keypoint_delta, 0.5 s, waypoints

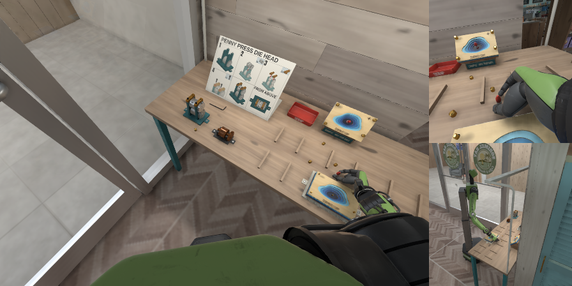R 547 756 313, -33 77 56, 86 0 51, 13, tips 15 27 124, 15 66 125, 6 43 74, -10 40 66. Base. Head -8 58. Camera 782, 0 85 53, 100 0 0

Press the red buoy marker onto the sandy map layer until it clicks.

R500500500511500506490500494t500509500i501492500m500500500r500500499 B500500500
